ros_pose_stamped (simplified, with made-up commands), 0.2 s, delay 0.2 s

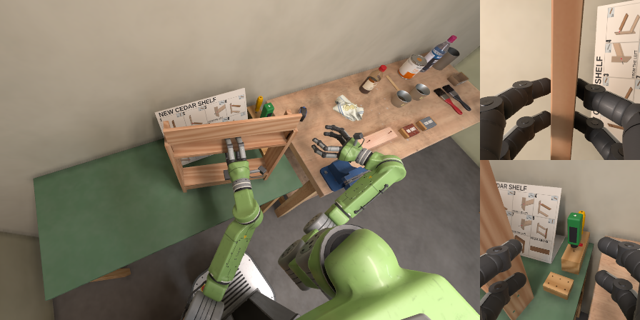R 360 -582 337, 93 17 -34, 18 -98 -1, 71, tips 18 -44 147, 18 44 147, -18 44 147, -18 -43 146. L 515 -252 378, 91 -41 -1, -1 0 -100, 15, tips 19 16 146, 18 -14 146, -18 -15 146, -18 16 147. Base. Camera 230 11 1035, 29 -33 -90, -58 -81 11
right_pose: {position: {x: 0.3601, y: -0.5820, z: 0.3366}, orientation: {x: -0.815, y: -0.070, z: -0.573, w: 0.055}}
right_gripper: {position: 0.0715}
right_thumb: {thumb_x: 0.0184, thumb_y: -0.0435, thumb_z: 0.1470}
right_index: {index_x: 0.0184, index_y: 0.0440, index_z: 0.1470}
right_middle: {middle_x: -0.0184, middle_y: 0.0438, middle_z: 0.1467}
right_ring: {ring_x: -0.0184, ring_y: -0.0434, ring_z: 0.1461}
left_pose: {position: {x: 0.5146, y: -0.2517, z: 0.3780}, orientation: {x: -0.389, y: 0.595, z: -0.591, w: 0.382}}
left_gripper: {position: 0.0146}
left_thumb: {thumb_x: 0.0187, thumb_y: 0.0162, thumb_z: 0.1461}
left_index: {index_x: 0.0184, index_y: -0.0144, index_z: 0.1462}
left_middle: {middle_x: -0.0184, middle_y: -0.0147, middle_z: 0.1461}
left_ring: {ring_x: -0.0184, ring_y: 0.0160, ring_z: 0.1467}
base: {forward: 0.0000, left: 0.0000, turn_left: 0.000}

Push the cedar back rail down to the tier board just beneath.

right_pose: {position: {x: 0.3600, y: -0.5819, z: 0.3367}, orientation: {x: -0.815, y: -0.070, z: -0.573, w: 0.054}}
right_index: {index_x: 0.0184, index_y: 0.0440, index_z: 0.1473}
right_middle: {middle_x: -0.0184, middle_y: 0.0441, middle_z: 0.1470}
right_ring: {ring_x: -0.0184, ring_y: -0.0436, ring_z: 0.1461}
left_pose: {position: {x: 0.5148, y: -0.2514, z: 0.3773}, orientation: {x: -0.389, y: 0.595, z: -0.590, w: 0.382}}
left_gripper: {position: 0.0424}
left_thumb: {thumb_x: 0.0187, thumb_y: 0.0292, thumb_z: 0.1461}
left_index: {index_x: 0.0184, index_y: -0.0292, index_z: 0.1462}
left_middle: {middle_x: -0.0184, middle_y: -0.0287, middle_z: 0.1461}
left_ring: {ring_x: -0.0184, ring_y: 0.0298, ring_z: 0.1465}
base: {forward: 0.0001, left: 0.0000, turn_left: 0.000}
